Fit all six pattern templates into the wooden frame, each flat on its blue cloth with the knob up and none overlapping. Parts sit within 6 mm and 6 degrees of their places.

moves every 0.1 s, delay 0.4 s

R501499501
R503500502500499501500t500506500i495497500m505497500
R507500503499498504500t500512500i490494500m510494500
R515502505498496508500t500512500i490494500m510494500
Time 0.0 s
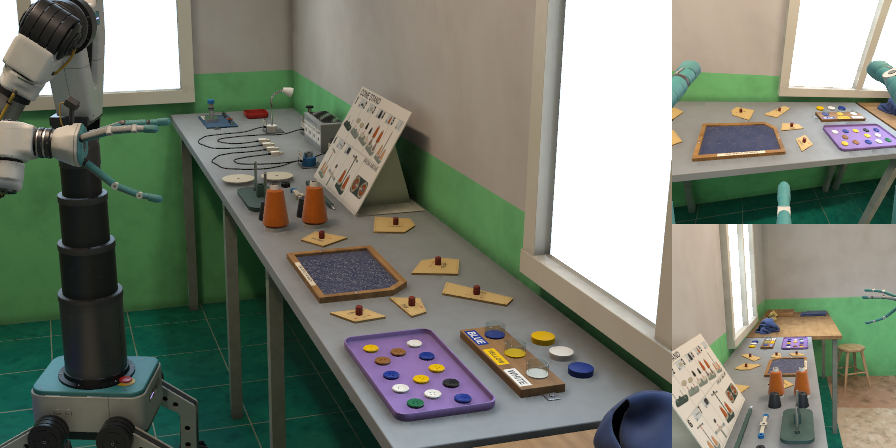C517 R416614734600507502499539408175t500404700i583548700m417548700e297645800

R525504507497494513500t500511500i491495500m509495500
R537507511497491519500t500511500i490495500m510495500
R547510514496489524500t500511500i490495500m510495500
R554514518495488526500t500511500i491495500m509495500
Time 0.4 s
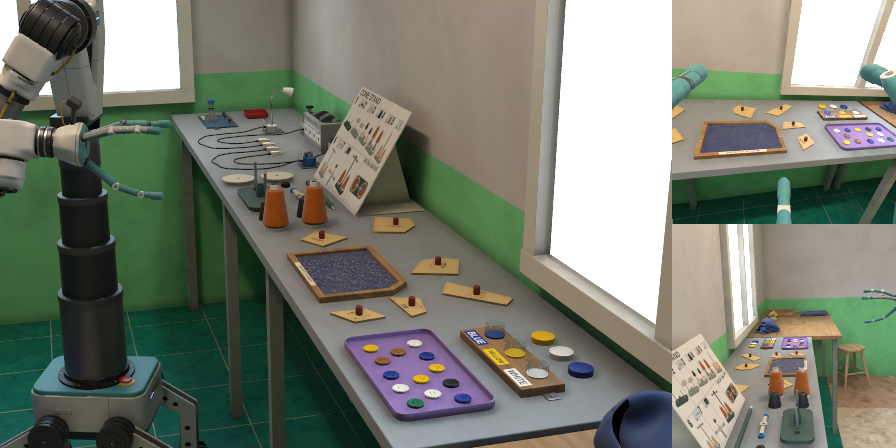C517 R418615734599511504499539408157t500415700i574542700m426542700e296644797

R558517521495489525500t500511500i491494500m509494500
R559520524495491523500t500511500i491494500m509494500
R560522526495493521500t500511500i490494500m510494500
R553523525496495517500t500511500i490494500m510494500
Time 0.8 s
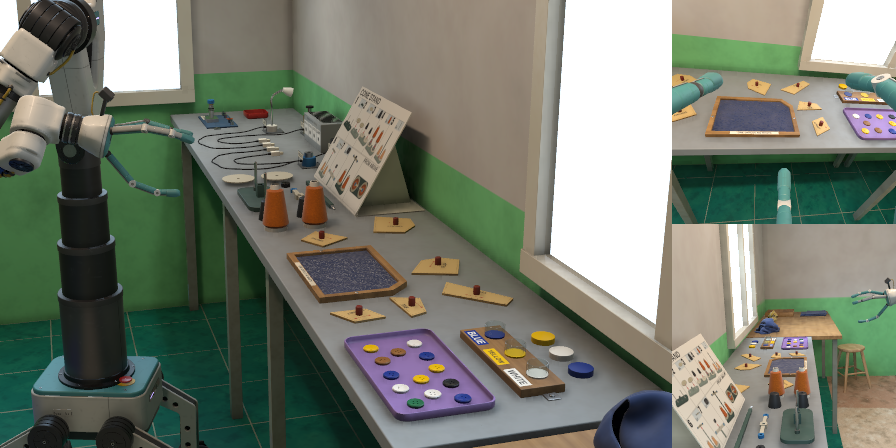C517 R432620739593535514501535406130t500429700i562536700m438536700e296636769

R544521522496497513500t500511500i490494500m510494500
R530516517497499508500t500511500i490494500m510494500
R519509513498500504500t500512500i490494500m510494500
R510505508t500512500i490494500m510494500
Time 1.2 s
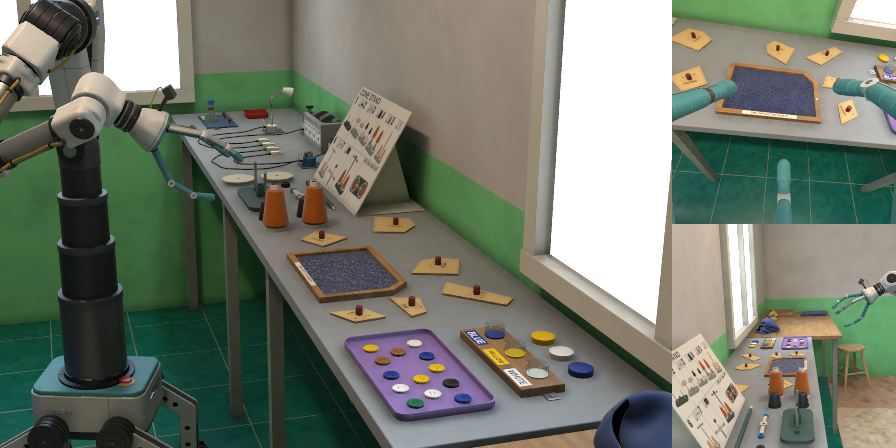C517 R451629748579558520503530405101t500444700i550529700m450529700e313623739

Rt500512500i489494500m511494500
Rt500512500i489494500m511494500
Rt500513500i489494500m511494500
Rt500513500i489494500m511494500
